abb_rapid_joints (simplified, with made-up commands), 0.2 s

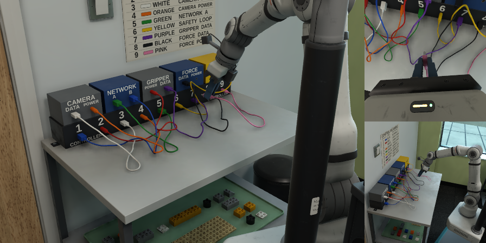R joints -2 8 110 23 44 -52, 568 75 127, 33 28 -90, 64 -77 0, 11. Torso joints 287. Camera -542 491 574, 87 -26 -42, -29 -96 -2
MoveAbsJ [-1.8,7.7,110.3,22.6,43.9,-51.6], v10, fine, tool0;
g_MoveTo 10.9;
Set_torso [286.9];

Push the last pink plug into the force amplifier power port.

MoveAbsJ [0.0,12.0,103.0,18.7,43.9,-42.2], v300, fine, tool0;
g_MoveTo 0.0;
